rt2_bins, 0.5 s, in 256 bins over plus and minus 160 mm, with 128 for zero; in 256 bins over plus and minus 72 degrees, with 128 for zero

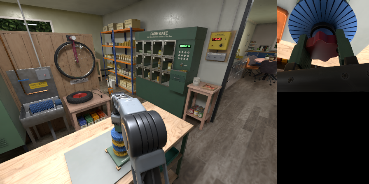R 498 -143 228, 0 0 -100, -55 83 0, 42. Base. Camera 12 109 691, 71 -57 -40, -62 -78 0

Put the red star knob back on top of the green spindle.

0 129 127 128 127 128 25 172 128 128 128
